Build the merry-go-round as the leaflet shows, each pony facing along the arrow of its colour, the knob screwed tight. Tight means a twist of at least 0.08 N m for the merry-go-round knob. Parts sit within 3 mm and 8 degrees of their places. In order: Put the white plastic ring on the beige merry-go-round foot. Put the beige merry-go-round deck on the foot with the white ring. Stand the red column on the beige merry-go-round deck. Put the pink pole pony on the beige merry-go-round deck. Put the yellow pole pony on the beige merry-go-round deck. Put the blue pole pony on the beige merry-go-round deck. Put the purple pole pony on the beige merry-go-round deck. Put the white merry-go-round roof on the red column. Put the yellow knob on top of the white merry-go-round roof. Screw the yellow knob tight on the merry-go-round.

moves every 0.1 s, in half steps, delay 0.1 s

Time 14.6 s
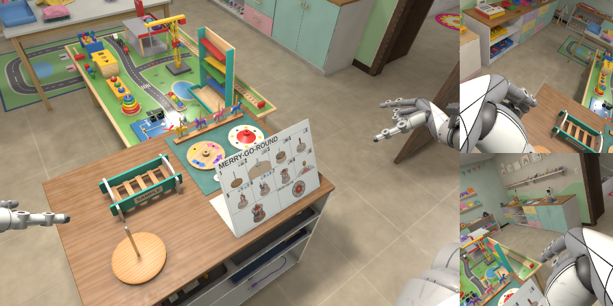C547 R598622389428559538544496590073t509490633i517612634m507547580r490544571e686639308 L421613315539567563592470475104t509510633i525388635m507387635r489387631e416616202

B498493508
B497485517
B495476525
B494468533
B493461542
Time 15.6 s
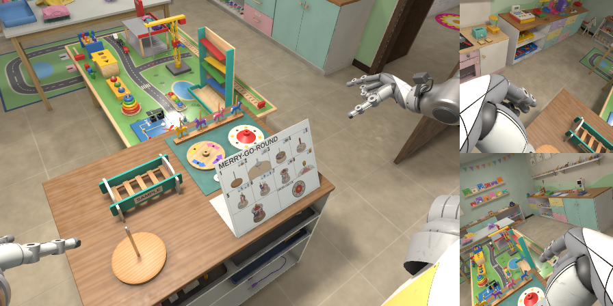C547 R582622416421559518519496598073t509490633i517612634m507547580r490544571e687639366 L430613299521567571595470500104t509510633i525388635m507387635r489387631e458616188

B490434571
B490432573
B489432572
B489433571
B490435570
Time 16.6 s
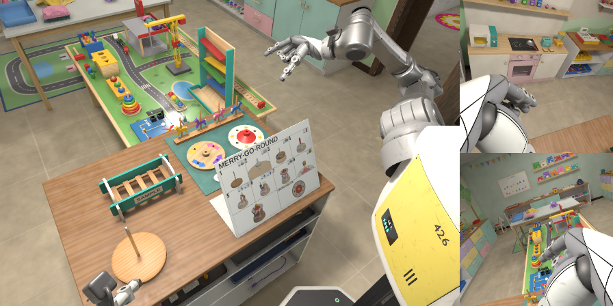C547 R534622454422559477469496595073t509490633i517612634m507547580r490544571e652639459 L458613278484567572584470546104t509510633i525388635m506387635r489387631e536616193

B494467537
B495474528
R502496495 B496482519
B498491510
hold
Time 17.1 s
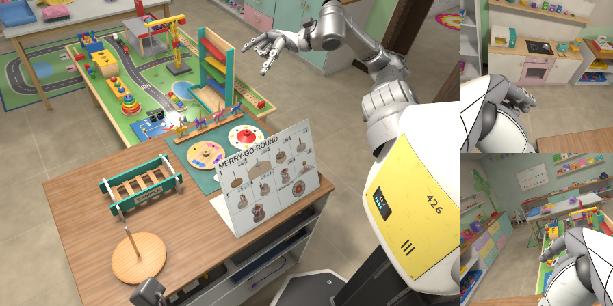C547 R521622458425559469459496591073t509490633i517612634m507547580r490544571e640639474 L466613275476567570578470555104t509510633i525388635m506387635r489387631e550616198

hold
hold
hold
hold
hold
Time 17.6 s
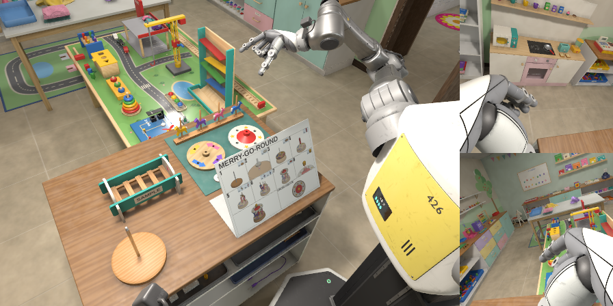C547 R521622457425559469459496591073t509490633i517612634m507547580r490544571e640639473 L466613274476567570578470555104t509510633i525388635m506387635r489387631e549616198

hold
hold
hold
hold
hold
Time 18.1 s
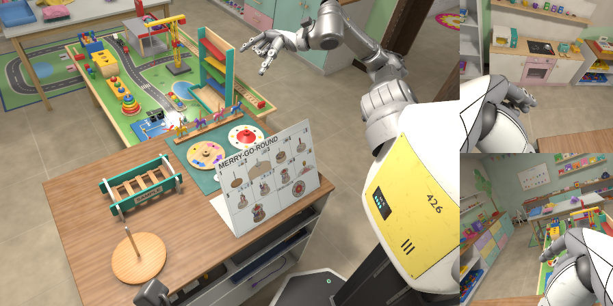C547 R521622458425559469459496591073t509490633i517612634m507547580r490544571e640639473 L466613274476567570578470555104t509510633i525388635m507387635r489387631e549616198

hold
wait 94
Re492508501
Re475532501
Re460552501
Re452556499
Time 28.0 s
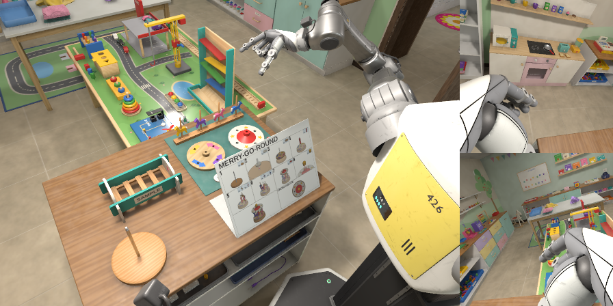C547 R521622458425559469459496591073t509490633i517612634m507547580r490544571e636646473 L466613274476567570578470555104t509510633i525388635m506387635r489387631e549616198

Re449554496
R497500499501502497500t501504501i500492502e454536503
R485510501503506492500t501508501i499489502e472490515
R469522503506510487500t502510500i500487501e475456529
R452534503507516480500t502510500i500488499e451436540
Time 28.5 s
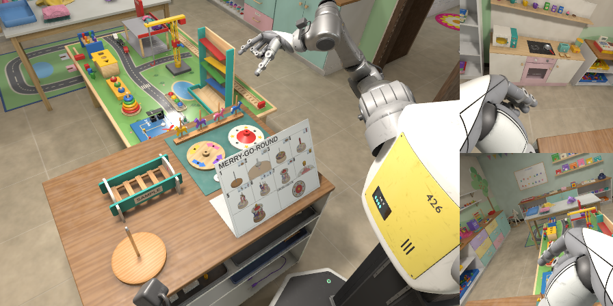C547 R517625458427563473462496592060t510498634i516601636m507547580r490544571e626649475 L466613274476567570578470555104t509510633i525388635m507387635r489387631e549616198

R440542506508520476500t502510500i500490496
R430544508508522471500t502510497i500490493
R428548508507524469500t502511493
R430548508506524470500t503510490i500496495
R432548507504524471500t501504495i500496495
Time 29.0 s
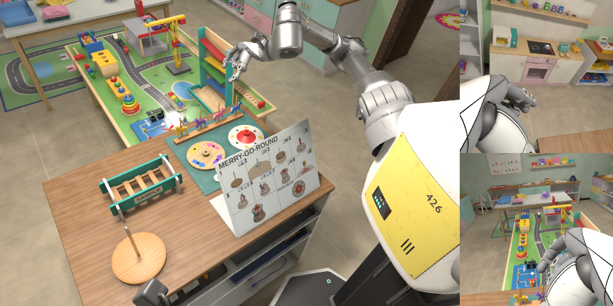C547 R497640462444583492483498598034t514516626i517586627m507547580r490544571e603626485 L466613274476567570578470555104t509510633i525388635m507387635r489387631e549616198

R436548505504526471500t501503495
R444544504503526475500t500503501i500496500m500500499e392392492
R462532506502522482500t500498502i499500500m500500499e418420487
R477522502498516490500t500500499m500501500e443438486
R485518501497512493500t500505500i501495498m500500499r500500499e453442484
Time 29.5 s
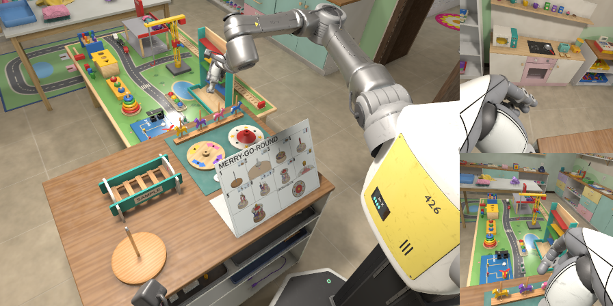C547 R485650463459591502501499600033t514516626i516583625m507547580r490544571e579602484 L465613274476567570578470555104t509510633i525388635m507387635r489387631e550615198

R487520501499512492500t500500499i500501500m501500500e450452483
R482524505499518492500t500500499m500500501r499500500e444502487
R475536503498528490500i500503500m500500501e431576492
R473552496496532489500r500500501e423602489
R477554492496534491500e424576480
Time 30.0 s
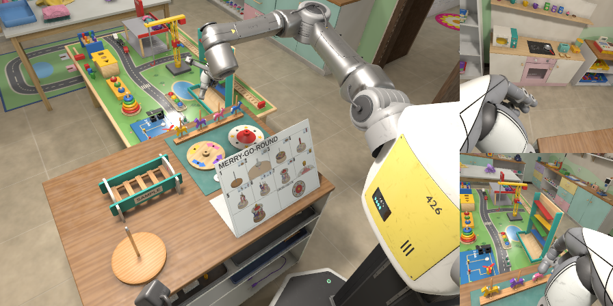C547 R480660464468594507522500598031t514518624i517583624m507547580r489544571e563608480 L466613274476567570578470555104t509510633i525388635m507387635r489387631e549616198

R489552489498536494500e433546476
R499548485499538498500e441536475
R507544484500538500500e451528478
R509542486501538502500e458518480
R511544485503536503500e457510478
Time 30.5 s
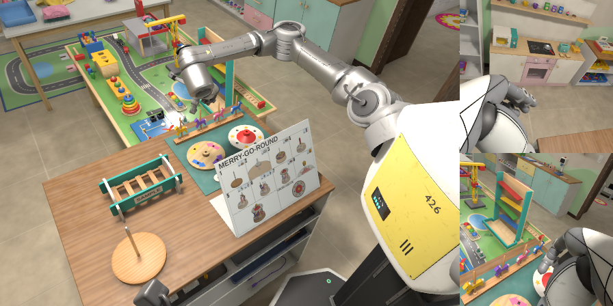C547 R479674461474595517555500584031t514518623i517583624m507547580r489544571e550616475 L466613274476567570578470555104t509510633i525388635m506387635r489387631e550615197

R511544485503536503500e460506479
R511544485503538503500e459510477
R511542485501538502500e461512476
R511544485501538502500e463520476
R511542485503536501500e468522478
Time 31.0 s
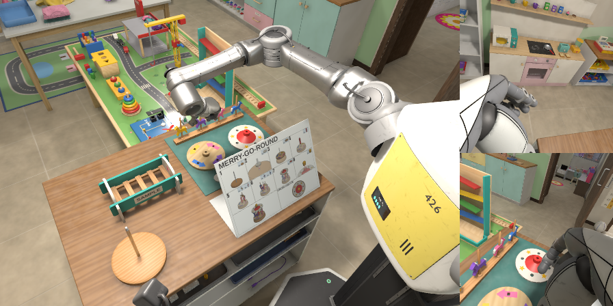C547 R481686458480594527581500559031t514518623i517583624m507547580r489544571e540618470 L466613274476567570578470555104t509510633i525388635m507387635r489387631e550615197

R513542484503536501500e467522476
R511544485503538503500e470518477
R511544485503538503500e467514474
R509544486503536501500e466514472
R511544485503536501500e471514475
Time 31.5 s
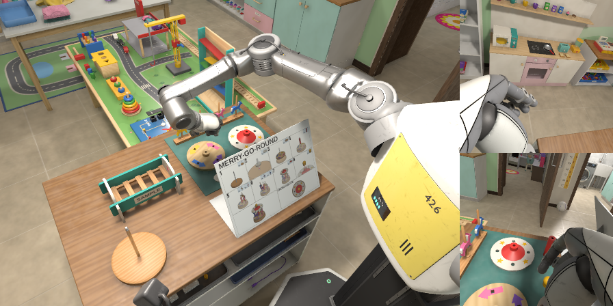C547 R484699455490593536596500528031t514518623i517583624m507547580r489544571e533622464 L466613274476567570578470555104t509510633i525388635m507387635r489387631e550615197

R513546484503538501500e468514472
R514552480503538501500e470518471
R518562474503536501500e477536473
R523576465500536500500e483554472
R529586459500534500500e489564472
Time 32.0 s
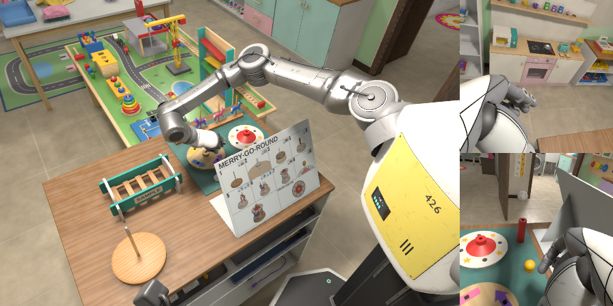C547 R489716449504591540600500492031t514518623i517583624m507547580r489544571e527630457 L466613274476567570578470555104t509510633i525388635m506387635r489387631e550615197

R530590454500528500500e492570469
R530586454500524500500
R528572461499518503500
R523554470499512503500
R514532480499508503500
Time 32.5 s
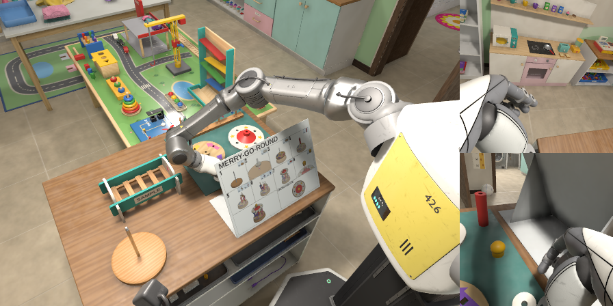C547 R496737438512591540596500472031t514518623i517583624m507547580r489544571e527645451 L466613274476567570578470555104t509510633i525388635m507387635r489387631e550615197

R507514491498504501500
hold
hold
hold
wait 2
R504494499
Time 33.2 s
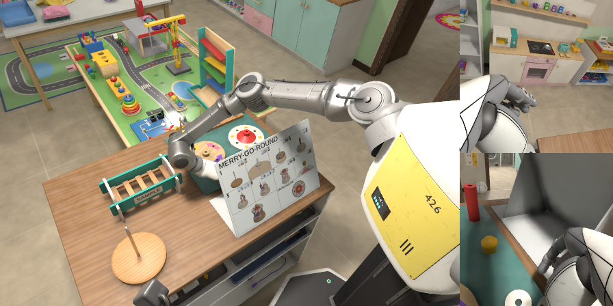C547 R496739437512591539595500470031t514518623i517583624m507547580r489544571e527647450 L466613274476567570578470555104t509510633i525388635m507387635r489387631e550615197

hold
hold
hold
R504512505
R505528513
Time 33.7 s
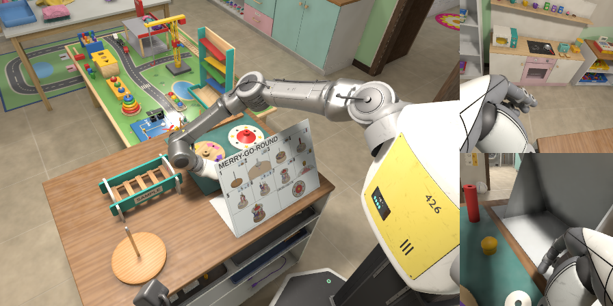C547 R497739437512591539595500470031t514518623i517583624m507547580r489544571e527647450 L466613274476567570578470555104t509510633i525388635m507387635r489387631e550615197

R507540519
R507544519
R505540513
R505530507
R505514502
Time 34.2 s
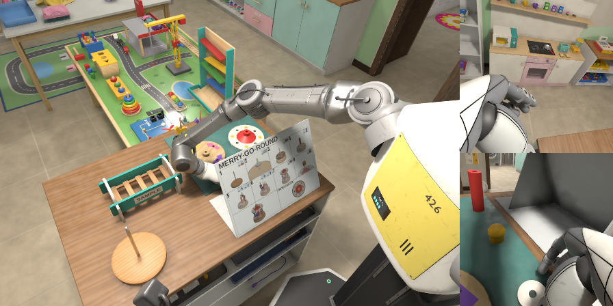C547 R497750441513591539595500470031t514518623i517583624m507547580r489544571e527653447 L466613274476567570578470555104t509510633i525388635m507387635r489387631e550615197

Rt500502500i500497499
Rt501505500i500495500
hold
Rt501506501i500495501
Ri500495500
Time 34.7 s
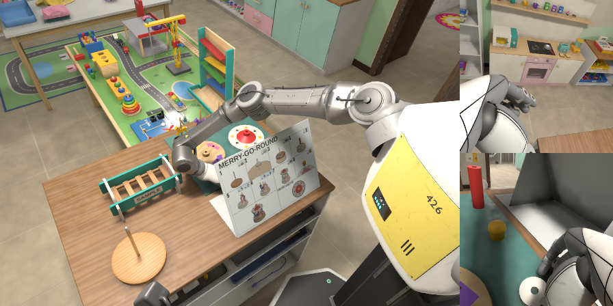C547 R497750441512591539595500470027t515520621i517580623m507547580r489544571e527653447 L466613274476567570578470555104t509510633i525388635m507387635r489387631e550616198

Ri500495500
Rt500504500i500495500
Ri501496501
Rt500500501i500500501
Rt500502501i500498500m500500498r500500498
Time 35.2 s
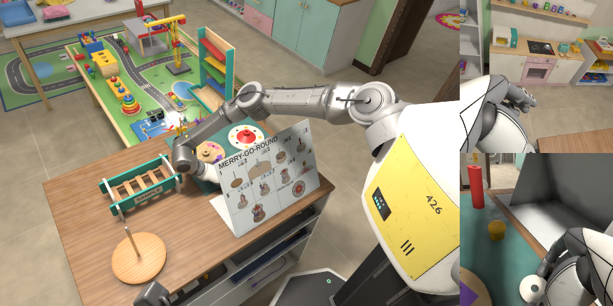C547 R497750441512591539595500470022t515523621i518574623m507547580r489544571e527653447 L466613274476567570578470555104t509510633i525388635m507387635r489387631e550615198

Rm500500496r500500497
Rt500503500i500498499r500500497
Rm500500497r500500497
hold
Rm500500498r500501498
hold
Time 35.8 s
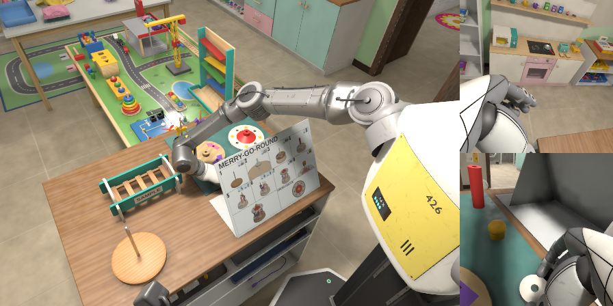C547 R497750441512591539595500470022t515523621i518574623m507547574r489545566e527653447 L466613274476567570578470555104t509510633i525388635m507387635r489387631e550615198

R503504501t500501500i500499500
R503500501t500501500i500500501m500500501r500499501
R504498500t500499500i500501500
hold
R503498503t500498500i500502500
R501498504i500502500
Rt499496501i499504500
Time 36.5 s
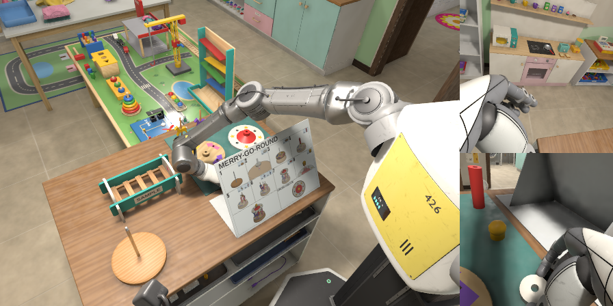C547 R498750442512591539595500470024t515522621i518576623m507547575r490544567e527653447 L466613274476567570578470555104t509510633i525388635m507387635r489387631e550615197

Rt499495502i499504500
Rt500500502i500500501m500500505r500500504
Rt500505501i500496501
hold
Rt501505500i501495500
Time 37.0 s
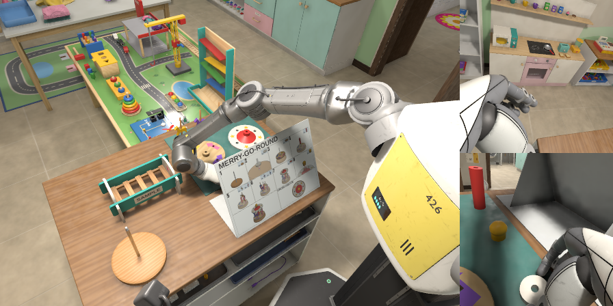C547 R497750442512591539595500470023t515522622i517577624m507547580r490544571e527653447 L466613274476567570578470555104t509510633i525388635m507387635r489387631e550615197

Rt500500501i500499500
Rt500502500i500497499m500500498r500500499
R503500501m500500497r500500497
Rt500503500i500497499m500500496
Rm500500497r500500497
